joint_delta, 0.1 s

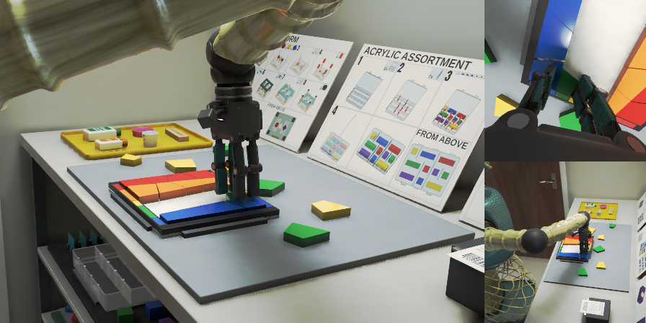R joints 118 38 58 111 -76 -76 -107, 683 -150 902, -2 -11 -99, 13 98 -12, 42. Torso joints 559. Base. Camera -28 -915 1236, 66 70 -27, 73 -68 3

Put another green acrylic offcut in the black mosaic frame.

R505499501499505496498499 B500500500
